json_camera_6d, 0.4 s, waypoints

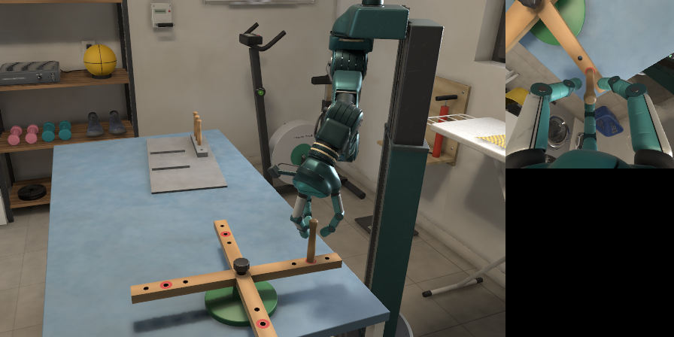R 130 128 992, -2 92 39, 74 -25 62, 31, tips 0 -24 152, 20 12 152, -21 12 152. Base. Camera 673, 2 -92 -40
{"arm": {"position": [0.130, 0.128, 0.992], "rotation": [-0.671, -0.302, 0.677, 0.741, -0.249, 0.624], "gripper": 0.031, "thumb": [0.000, -0.024, 0.152], "index": [0.020, 0.012, 0.152], "middle": [-0.021, 0.012, 0.152]}, "base": [0.000, 0.000, 0.000]}

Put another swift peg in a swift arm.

{"arm": {"position": [0.128, 0.089, 0.977], "rotation": [-0.668, -0.303, 0.680, 0.744, -0.248, 0.621], "gripper": 0.032, "thumb": [0.000, -0.024, 0.152], "index": [0.021, 0.012, 0.152], "middle": [-0.021, 0.012, 0.152]}, "base": [0.000, 0.000, 0.000]}
